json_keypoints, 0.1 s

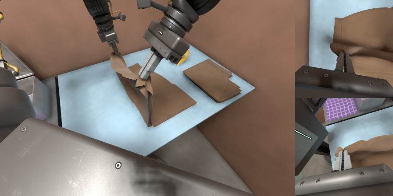R 341 100 1142, -40 42 -81, 72 69 0, 3. L 571 332 1035, 15 -5 -99, -72 -69 -7, 4. Base. Head 17 54. Camera 120 22 1349, 56 17 -81, 30 -96 0
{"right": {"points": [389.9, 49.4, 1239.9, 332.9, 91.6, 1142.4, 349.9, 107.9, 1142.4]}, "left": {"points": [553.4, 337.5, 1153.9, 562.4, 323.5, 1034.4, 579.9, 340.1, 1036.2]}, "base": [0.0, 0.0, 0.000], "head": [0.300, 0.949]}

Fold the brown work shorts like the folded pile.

{"right": {"points": [387.0, 64.5, 1240.7, 329.3, 105.5, 1143.2, 344.1, 120.9, 1143.2]}, "left": {"points": [539.0, 359.6, 1153.6, 549.3, 346.7, 1034.3, 564.6, 362.6, 1035.9]}, "base": [0.0, 0.0, -0.032], "head": [0.301, 0.949]}
